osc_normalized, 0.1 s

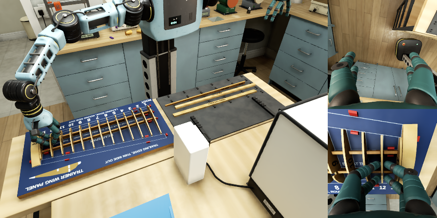R 277 -727 905, -1 1 -100, -19 -98 0, 7, tips 18 -12 131, 19 11 131, -19 11 131, -19 -11 131. L 303 505 1111, 0 0 -100, 0 -100 0, 112, tips 19 66 131, 19 -66 131, -19 -66 131, -19 66 131. Base. Camera 946 -637 1482, -64 40 -66, 55 83 -3

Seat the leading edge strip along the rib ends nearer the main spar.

[0.000, 0.000, 0.000, 0.000, 0.000, 0.000, 0.83, 0.000, 0.000, 0.000, 0.000, 0.006, -0.001, 0.000, 0.000, 0.000, 0.000, 0.000, 0.000, 0.000, 0.000, 0.000, 0.000, 0.000, 0.000, -1.00, 0.000, 0.000, 0.000, 0.000, 0.000, 0.000, 0.000, 0.000, 0.000, 0.000, 0.000, 0.000, 0.000, 0.000, 0.000]
